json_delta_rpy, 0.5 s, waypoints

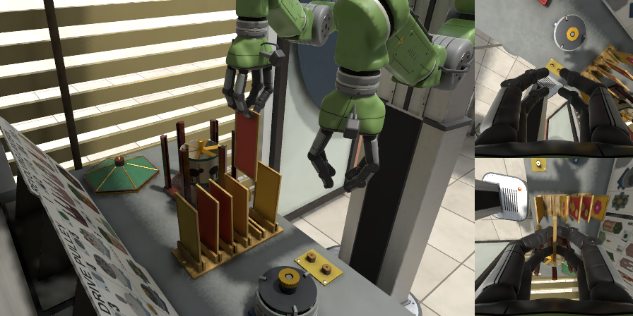R 490 47 317, 3 2 -100, 98 18 3, 0, tips 18 -5 147, 18 9 146, -18 8 146, -18 -7 146. L 454 301 285, 0 0 -100, 71 -70 0, 15, tips 18 16 147, 18 -15 146, -18 -15 147, -18 15 147. Base. Camera 841 677 610, -40 -77 -50, -89 46 1

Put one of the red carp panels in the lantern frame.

{"right": {"position": {"x": 29.9, "y": -91.7, "z": 50.3}, "rotation": {"roll": -0.1, "pitch": 0.7, "yaw": 28.9}, "thumb": {"thumb_x": 0.0, "thumb_y": 21.9, "thumb_z": -12.9}, "index": {"index_x": 0.0, "index_y": -32.5, "index_z": -19.8}, "middle": {"middle_x": 0.0, "middle_y": -31.8, "middle_z": -20.4}, "ring": {"ring_x": 0.0, "ring_y": 28.4, "ring_z": -18.3}}, "left": {"position": {"x": 0.1, "y": -1.0, "z": 0.3}, "rotation": {"roll": 0.1, "pitch": -0.1, "yaw": 0.0}, "thumb": {"thumb_x": 0.0, "thumb_y": 0.1, "thumb_z": 0.0}, "index": {"index_x": 0.0, "index_y": -0.5, "index_z": 0.0}, "middle": {"middle_x": 0.0, "middle_y": -0.6, "middle_z": 0.1}, "ring": {"ring_x": 0.0, "ring_y": 0.5, "ring_z": 0.0}}, "base": {"forward": 0.0, "left": -0.2, "turn_left": 0.0}}
